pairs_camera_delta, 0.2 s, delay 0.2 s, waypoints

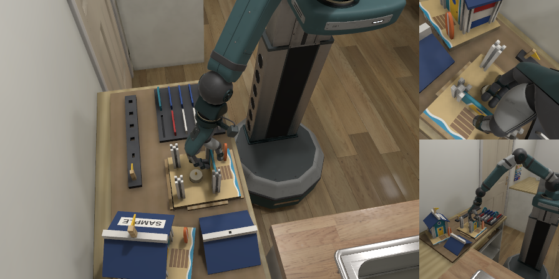R 7 57 878, 43 54 72, -88 44 20, 26, tips 15 26 124, 21 67 125, 4 67 125. Base. Camera 1741, 1 -56 -83

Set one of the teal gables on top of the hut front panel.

position x=+0 y=-18 z=-25 rotation rx=+0.0 ry=+0.1 rz=+0.1 grip=-1 thumb thumb_x=+0 thumb_y=+0 thumb_z=+0 index index_x=+0 index_y=+0 index_z=+0 middle middle_x=+0 middle_y=+1 middle_z=+0 | base forward=+0 left=+0 turn_left=+0.1
